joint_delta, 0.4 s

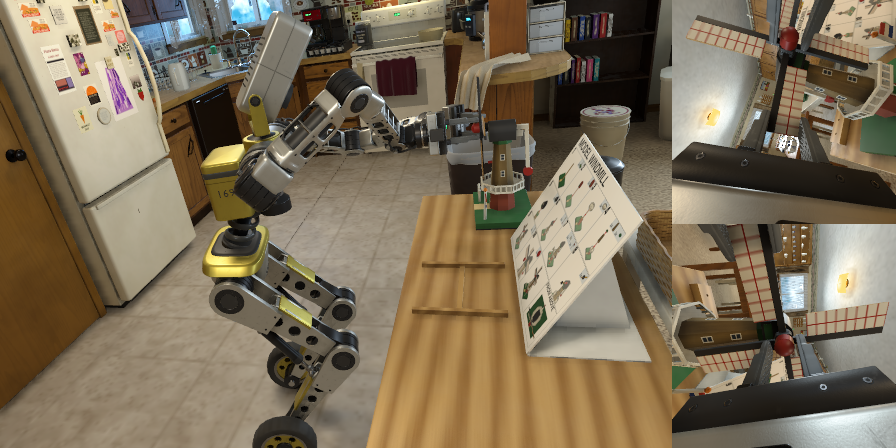R joints 129 -7 -136 94 -141 81 33, 602 -21 248, 98 -22 3, 0 16 99, 34. L joints 62 36 -51 79 129 -23 -149, 649 88 223, 60 -79 8, 1 -10 -100, 39. Torso joints 255. Base. Camera 291 -1251 624, -7 90 -43, 99 0 -16

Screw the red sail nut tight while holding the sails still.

R504496492504496498012500 L499500500500500500498489 B500500500
